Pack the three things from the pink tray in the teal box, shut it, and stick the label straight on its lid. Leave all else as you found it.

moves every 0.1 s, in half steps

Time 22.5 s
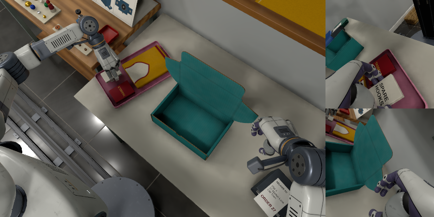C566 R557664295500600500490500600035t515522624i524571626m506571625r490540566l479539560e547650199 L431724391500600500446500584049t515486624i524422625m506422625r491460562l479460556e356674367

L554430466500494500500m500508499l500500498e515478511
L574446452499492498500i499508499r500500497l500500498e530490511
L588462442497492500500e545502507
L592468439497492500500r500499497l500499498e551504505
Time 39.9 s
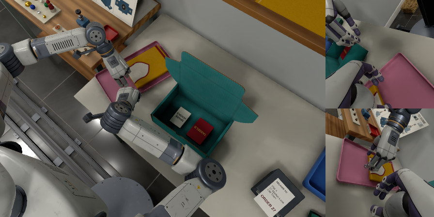C566 R456709346515598511497489599018t515530625i523563625m506563626r490540566l478539560e518689275 L443721382506599515451490587046t515484625i524422625m506422626r490460566l478461560e356666370

R408548551523530498500e403538550 L500500500
R410548550523528501500
R423542543520524500500
R438532534517520500500
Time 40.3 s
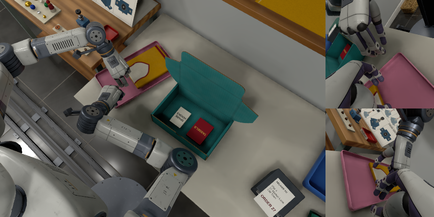C566 R439718356518596522516475595018t515530625i523563625m506563626r490540566l478539560e499696284 L443721382506599515451490587046t515484625i524422625m506422626r490460566l478461560e356665370

R465518520
R486508508
hold
hold
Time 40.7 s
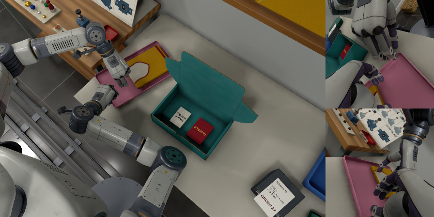C566 R434721359520595525520471593018t515530625i523563625m506563626r490540566l478539560e493697285 L443721382506599515451490587046t515484625i524422625m506422626r490460566l478461560e356665370

R502500499
hold
hold
Le502516496
Le506534491
